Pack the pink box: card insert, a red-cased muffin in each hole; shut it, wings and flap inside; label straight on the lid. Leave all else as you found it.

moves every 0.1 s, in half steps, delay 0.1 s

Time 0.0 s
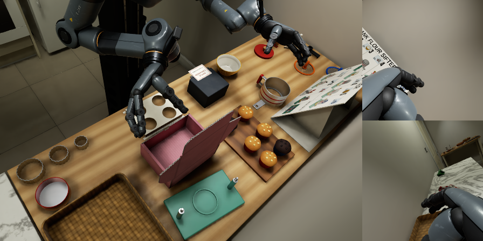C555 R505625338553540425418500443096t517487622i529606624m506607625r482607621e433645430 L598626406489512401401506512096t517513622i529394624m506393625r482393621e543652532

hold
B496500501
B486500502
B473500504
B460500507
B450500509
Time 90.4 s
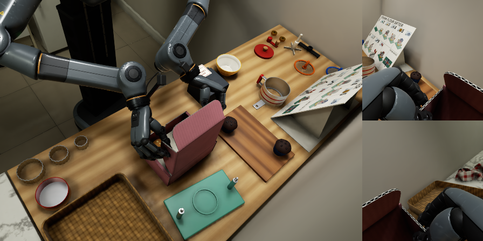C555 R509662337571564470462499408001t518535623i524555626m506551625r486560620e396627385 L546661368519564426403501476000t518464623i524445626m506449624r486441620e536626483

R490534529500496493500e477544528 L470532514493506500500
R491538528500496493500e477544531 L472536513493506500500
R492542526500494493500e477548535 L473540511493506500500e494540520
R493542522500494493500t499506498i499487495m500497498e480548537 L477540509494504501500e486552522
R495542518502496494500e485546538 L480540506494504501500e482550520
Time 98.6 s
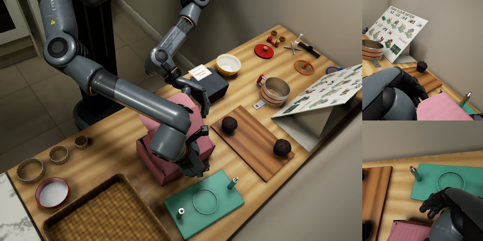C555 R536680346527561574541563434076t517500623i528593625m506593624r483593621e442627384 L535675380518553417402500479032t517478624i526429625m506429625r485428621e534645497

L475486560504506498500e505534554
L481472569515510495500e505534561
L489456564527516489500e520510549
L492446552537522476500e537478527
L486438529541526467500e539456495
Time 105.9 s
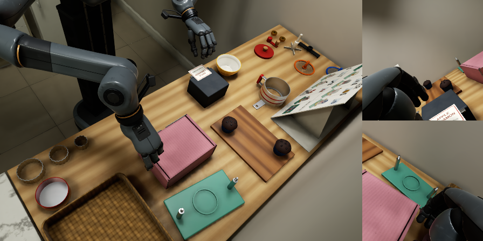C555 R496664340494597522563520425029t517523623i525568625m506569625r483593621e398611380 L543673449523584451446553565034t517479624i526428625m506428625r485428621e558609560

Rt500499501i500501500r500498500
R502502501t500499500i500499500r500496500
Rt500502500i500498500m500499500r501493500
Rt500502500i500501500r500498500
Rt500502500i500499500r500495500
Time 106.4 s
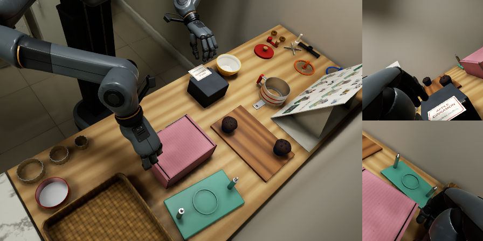C555 R496664340494597522562521425026t517525624i525567625m506568625r484582621e399611380 L544675450523584451446553565034t517479624i526428625m506428625r485428621e558609560

Ri500501500r501487500 L502508497
L503522495
Ri500501500m500501500r501492500 L503530495
Rr500496500 L502530494
L504526493e504510486
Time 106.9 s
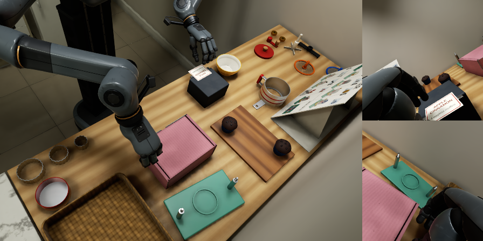C555 R496664340494597522563521425026t517525624i525568625m506568625r485570621e399611380 L545680448523584451446553565034t517479624i526428625m506428625r485428621e558613558

L504520493
L509514489
L513508484
L513500484t500498500i500501500m500501500r500501500
L505490492
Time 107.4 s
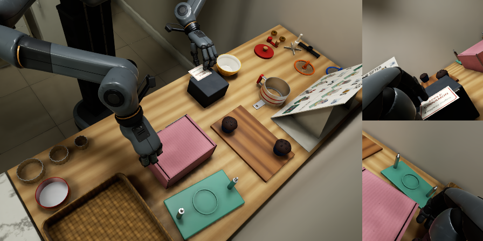C555 R497665340494597522563521425026t517526624i525568625m506568625r486568621e399611380 L547684445523584451446553565034t517478624i526428625m506429625r485428621e559615555

L501484498t500497500i500502500r500504500
L499482502t501493499i500505499m500502500
L498488503t500497500i500504500m500502500r500502500
Lt500497499i500503499r500503500
L499500502t500493498i500505499m500502499r500505500
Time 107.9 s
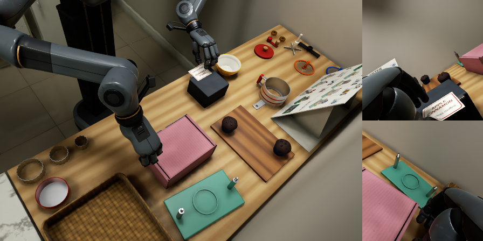C555 R496664340494597522563521425026t517526624i525568625m506568625r486568621e399611380 L547681445523584451446553565025t517473624i525433625m506431625r486432621e559613556

L498500503t500497500i500504500m500505500
Lr500505500
L495502504t500500501i500503500m500504500
L495502504t500497500i500505500m500505500r500505500
L495504504t500496500m500505500
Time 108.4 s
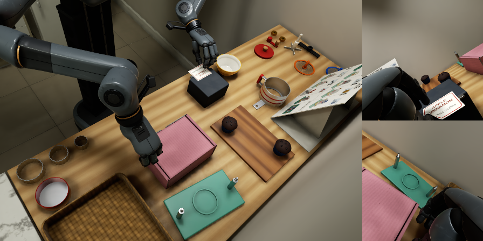C555 R496664340494597522563521425026t517526624i525568625m506568625r486568621e399611380 L547681446523584451445553565016t517469623i525438624m506436624r486438621e558613556

L495506504t500496500i500504500m500505500r500505500
L494506506t500496500i500505500m500505500r500505500
L497504505t500496500i500505500m500505500r500505500
L498502503t500496500i500505500m500505500r500505500
Lt500496500i500504500m500505500
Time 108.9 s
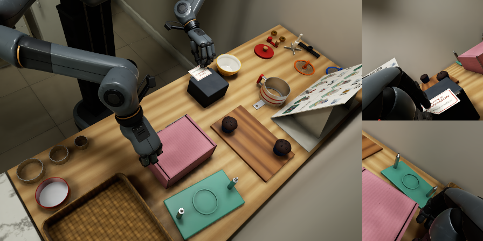C555 R496664340494597522563521425026t517526624i525568625m506568625r486568621e399611380 L546682447523584451446553565002t517463623i524445625m506444625r487446621e558614557

Lt500496500m500504500
Lt500495500i500501500m500500499
Lt501493497i500505498m500503498r500504500
L501502498t502486494i499510496m500506497
L501500496503498502500t503480491i499514494m500508496
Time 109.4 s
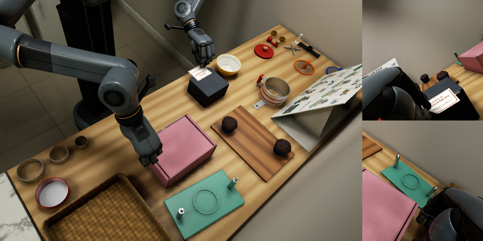C555 R496665340494597522563521425026t517526624i525568625m506568625r486568621e399611380 L546682447523584451446553565000t517461623i524447625m506446625r487451621e558614557

L499494494511498505500m500507497
L498490492516498505500t503482493
L497488491516498505500e509480479
L497488491514498504500
L497488491509500504500
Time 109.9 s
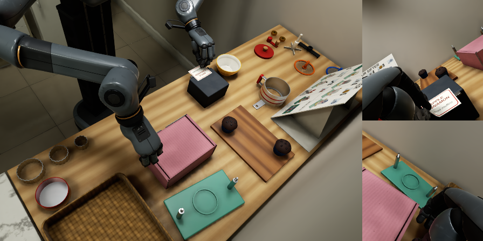C555 R497665340494597522562521425026t517526624i525568625m506568625r486568621e399611380 L546681445521590461442544569000t516460623i524448625m506447624r487452621e560611553

L496486492
L496484492
L499500502500500500500
L497502505
hold
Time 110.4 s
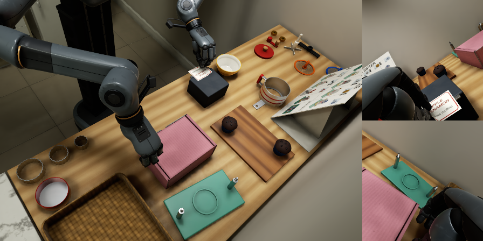C555 R497664340494597522563521425026t517526624i525568625m506568625r486568621e399611380 L546681445519591464441540570000t516460623i524449624m506448624r487452621e560610552

hold
hold
hold
L497500501
L496498499498500499500
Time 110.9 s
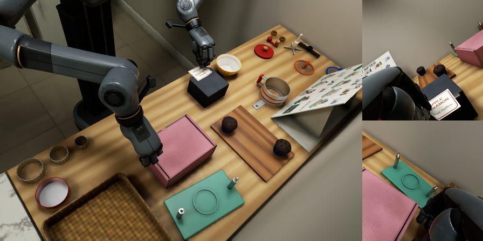C555 R497665340494597522562521425026t517526624i525568625m506568625r486568621e399611380 L546681445519591464441540570000t516460623i524449624m506447624r487452621e560610552

L497496498
L498492496
L497490493499500502500
L498488492
L500490493
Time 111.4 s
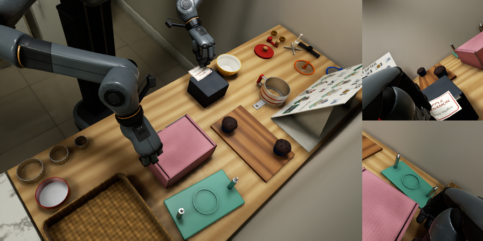C555 R497664340494597522563521425026t517526624i525568625m506568625r486568621e399611380 L545679444519591463441541570000t516460623i524449624m506447625r487452621e560610552

L502490494
L502492497
Lt504481492i499510495
hold
hold
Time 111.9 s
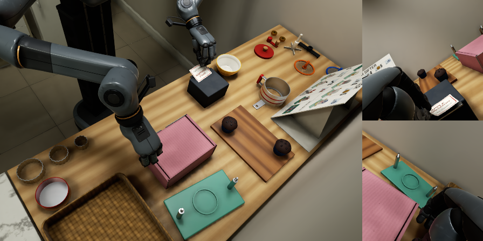C555 R496664340494597522562521425026t517526624i525568625m506568625r486568621e399611380 L545677443519591463441541570000t516460623i524449624m506447625r487452621e560609551

L499470497t504482493i499510496
L498442492t504484493
L496434473t504485494i499509496m500505497e507468483
L490444453e511476457
L486466426i499508497e512498427
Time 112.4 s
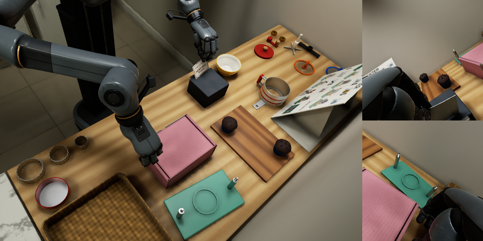C555 R496664340494597522563521425026t517526624i525568625m506568625r486568621e399611380 L544665437519591463441541570000t517460623i524449624m506447624r487452621e562604548

L485488406t503486495m500505498e510510404
L483500398e504514395
L482502400
L482498400
L482498400e482512407
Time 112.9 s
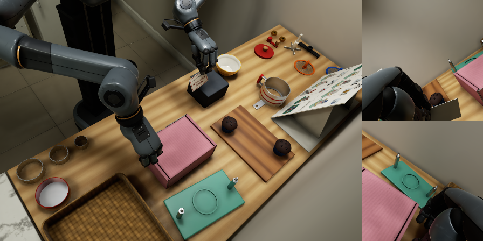C555 R497665340494597522562521425026t517526624i525568625m506568625r486568621e399611380 L540663411519591463441541570000t516460623i524449624m506447625r487452621e562608521

L480498399e475508407
L480498399e468510410
L482500400e464508417
L484500401498502499500
L483498398
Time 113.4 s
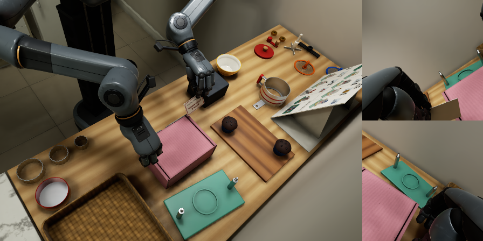C555 R496665340494597522562521425026t517526624i525568625m506568625r486568621e399611380 L536663386519591463441540570000t516460623i524449624m506447625r487452621e553610497

L482500400e443508422
L484500401e436504422
L483502405
L481514430
L483524460
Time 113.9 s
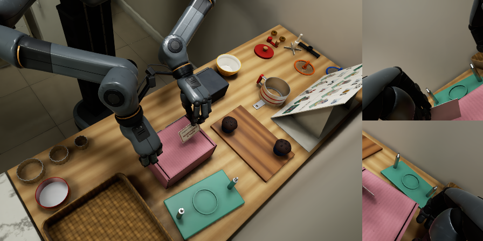C555 R496665340494597522562521425026t517526624i525568625m506568625r486568621e399611380 L530665358519591463441541570000t516460623i524449624m506447625r487452621e536613478

L493520486
L499508497
hold
L502500501500500500500
hold
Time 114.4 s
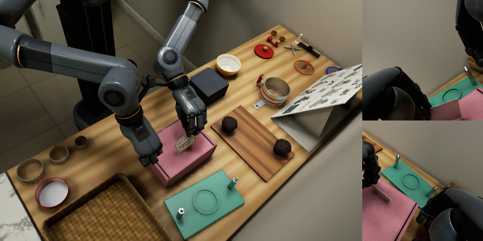C555 R497664340494597522563521425026t517526624i525568625m506568625r486568621e399611380 L529667356519591463442541570000t516460623i524449624m506447625r487452621e533615476

L499502502
L497514501500502500500
L495526504500504500500
L489526510
R505502503 L483522518e506506506
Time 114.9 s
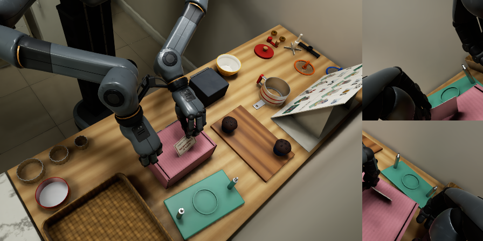C555 R497665340494597522563521425026t517526624i525568625m506568625r486568621e399611380 L528671357518591463443541571000t516460623i524449624m506447625r487452621e533617477

R533516519500498500500 L484522521e507504507
R562532536500494500500 L484526521
R572538540500492500500 L492524516
R562536536500492500500 L496520509
R547534533497492501500 L497514505
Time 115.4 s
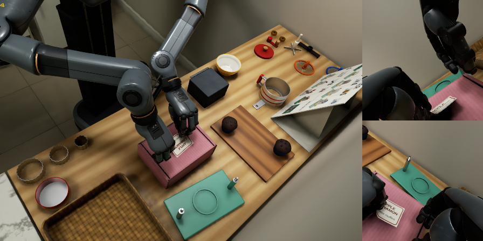C555 R509671347493597522566521428026t517526624i525568625m506568625r486568621e409619379 L525677361519591462443541571000t516460623i524449624m506447625r487452621e534620479

R535532530496492502500 L495510504
R527532525495492504500 L496508502
R520530518495492504500 L499506502
R512528508
R503526502
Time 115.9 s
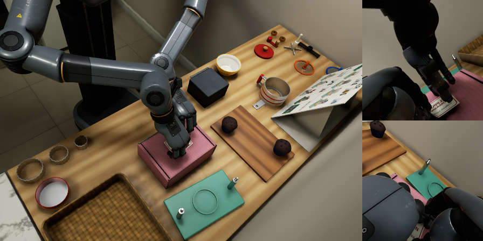C555 R517680353488598518570521432026t517526624i525568625m506568625r486568621e416624379 L524680362519591462443541571000t516460623i524449624m506447625r487452621e534621479

R499522502
R497518501
R497520501
Ri500502501
Ri500503501
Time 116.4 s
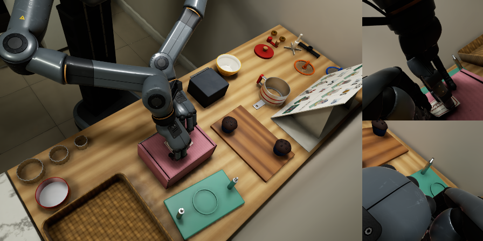C555 R517682353490598517571519432023t517526624i525565624m506566623r486568621e416626380 L524679362519591462443541571000t517460623i524449624m506447625r487452621e534621479

Ri500505501m500503502
hold
Ri501506501m500504502
Ri501507502
Rm500504503 L502502497
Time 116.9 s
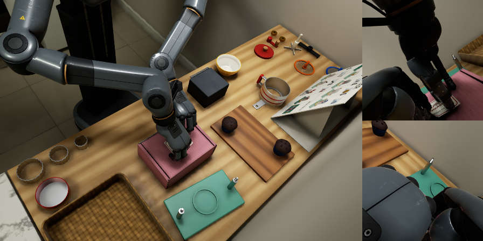C555 R517682353490598517571519432023t517526624i525565624m506566623r486568621e416626380 L524679362519591462443541571000t516460623i524449624m506447625r487452621e534621479

Ri501508502m500505503
hold
hold
Ri501508502m500505503 L501500498t502493498i500504498m500502499
Ri501509502 Lt499500500i500501500m500501500
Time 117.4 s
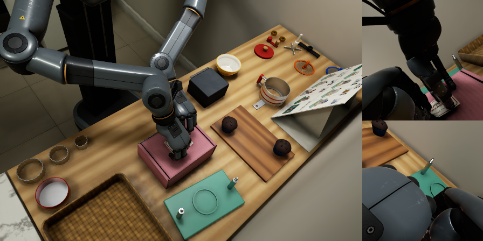C555 R517682353490598517571519432024t517526624i525566624m506567624r486568621e416626380 L524679362519591462443541571000t516460623i524449624m506447625r487452621e534621479

Rm500506503 L501498498t500501500i500499500m500499500r500499500
Ri501509501 L500500500t500501500i500498500m500498500r500498500
Ri501510501 L500500500t501502500i500497500m500497500r500497500
L501500498t501502500i500496500m500497500r500496500
L501498498t501509499i501490500m500490499r499490500
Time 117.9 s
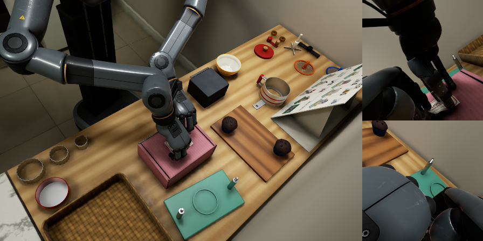C555 R517682353490598517571519432025t517526624i525568624m506567624r486568621e416626380 L524679363519591462443541571002t516463623i524446624m506444625r487450621e534621479

Rm500506502 L502496501t501514499i501487500m500488499r499486500
Rm500507502 L501494506t501515499
L503494507t500513500m500496500r499491500
L503494509t499509500
L505494510t499502500
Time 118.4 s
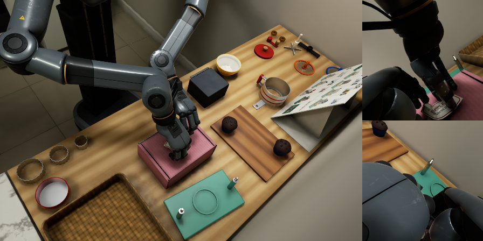C555 R517682353490598517571519432027t517526624i526570625m506569625r486568621e416626380 L524677364519591462443541571030t518479623i525433624m506432624r486434621e536620480

Rm500505502 L509496508t499494501
Ri500505501 L509498508t499493501
hold
Ri500504501m500504502 L503502499t500497500
L502502497
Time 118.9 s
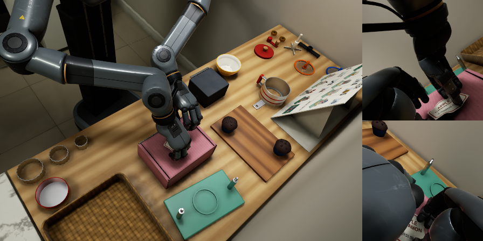C555 R517682353490598516571519432028t517526624i526570625m506569625r486568621e416626380 L525676367519591462443541571026t516475624i525433624m506432624r486433621e538619482

Ri500503501
hold
Rm500504502
Ri500503501
L503504495
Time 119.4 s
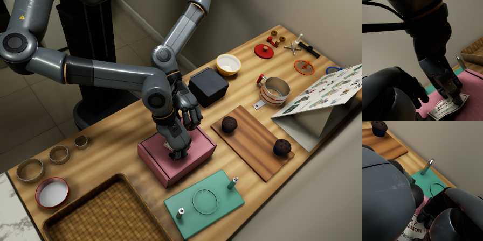C555 R518682353490598516571518432027t517526624i526569625m506568625r486568621e416626380 L525676367519591462443541571025t517474623i525433624m506432624r486433621e539619482

Ri500502501 Le499494497
hold
Rm500504502
hold
Ri500502501
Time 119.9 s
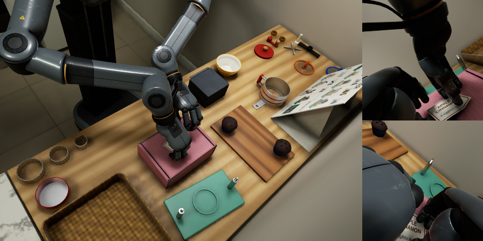C555 R518682353490598516571518432026t517526624i526569625m506568625r486568621e416626380 L525676367519591462443541571025t517474623i525433624m506432624r486433621e538618482

hold
L496504499500492500500
L482504505500478500500
Ri500502500 L472506510500468500500
L471508512500464500500
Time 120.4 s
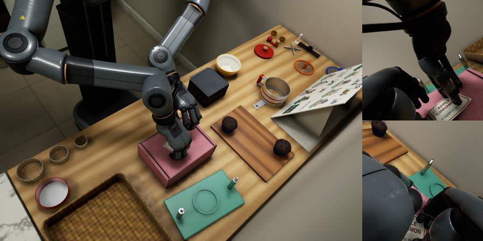C555 R518682353490598516571518432026t517526624i525568625m506568625r486568621e416626380 L523676368522591464436541564025t517474623i525433624m506432624r486433621e534621479

L478512507502472501500
Ri500501500m500505501 L489518498503484499500e467508481
L501520491501492498500e477504487
L505516489
L505510492
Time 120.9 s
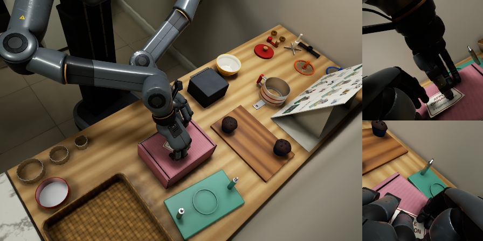C555 R518682353490598516571518432026t517526624i526569624m506568624r486568621e416626380 L520680369529591469425541552025t517474623i525433624m506432624r486433621e527624475

L503506495
Rm500505502
Ri500500501
hold
hold
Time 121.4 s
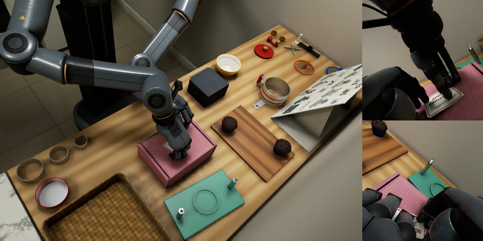C555 R518682353490598517571518432026t517526624i525569625m506568625r486568621e416626380 L520680368529591469425541552025t517474623i525433624m506432624r486433621e526624475

L505504496
hold
L503502495
L503502495
L503502495
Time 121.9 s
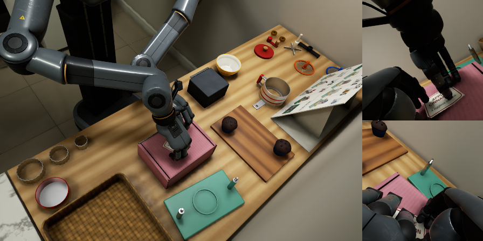C555 R518682353490598517571518432026t517526624i525568625m506568625r486568621e416626380 L521681368529591469425541552025t517474623i525433624m506432624r486433621e526624475

L503502495
L502502497
hold
hold
Ri500500499 L500502500
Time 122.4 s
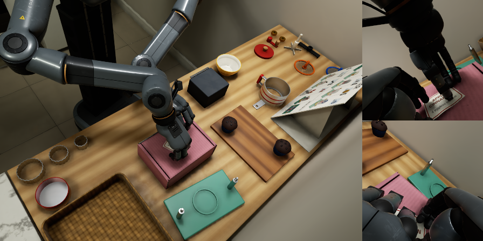C555 R518682353490598517571518432026t517526624i525568625m506568625r486568621e416626380 L521681368529591469425541552025t517474623i525433624m506432624r486433621e526624475

Rm500504502 L497502501
L494504501
Rm500504502 L494504501
Ri500500501 L497504501
Ri500499501 L500506500
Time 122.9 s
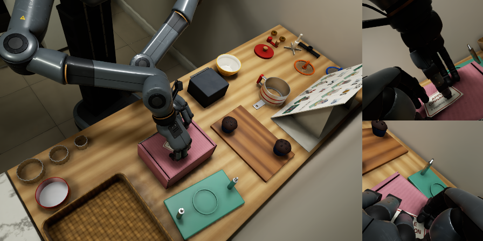C555 R518682353490598516571519432026t517526624i525568624m506568624r486568621e416626380 L520681368529591469425541552024t517473623i525433624m506432624r486433621e526625475

hold
R493520503
L502504497t500502501
Rm500504502 Lt500503501
hold
L499502494
L498502492
L499502490t500503500
